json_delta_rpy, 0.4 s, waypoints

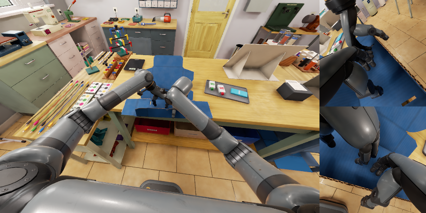R 527 -38 33, -39 8 -92, 90 -19 -40, 68, tips 16 2 123, 27 86 124, 6 87 124, -16 85 121. L 572 52 37, -3 0 -100, 0 100 0, 54, tips 17 -11 124, 27 -82 125, 6 -82 125, -16 -82 121. Base. Head 7 50. Camera 124 8 561, 64 7 -77, 11 -99 0

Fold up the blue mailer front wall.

{"right": {"position": {"x": -5.9, "y": -0.8, "z": -17.1}, "rotation": {"roll": -0.6, "pitch": 3.1, "yaw": 0.0}, "grip": 0.75, "thumb": {"thumb_x": 0.9, "thumb_y": -0.7, "thumb_z": 0.1}, "index": {"index_x": 0.1, "index_y": 4.8, "index_z": 0.9}, "middle": {"middle_x": 0.0, "middle_y": 2.3, "middle_z": 0.1}, "ring": {"ring_x": 0.5, "ring_y": -0.2, "ring_z": 0.0}}, "left": {"position": {"x": 2.8, "y": 58.9, "z": 11.8}, "rotation": {"roll": -0.4, "pitch": 7.2, "yaw": 21.9}, "grip": 0.61, "thumb": {"thumb_x": 0.3, "thumb_y": 1.5, "thumb_z": -0.5}, "index": {"index_x": -0.2, "index_y": -2.0, "index_z": -0.4}, "middle": {"middle_x": 0.0, "middle_y": -2.2, "middle_z": -0.5}, "ring": {"ring_x": 0.1, "ring_y": -1.5, "ring_z": 0.0}}}
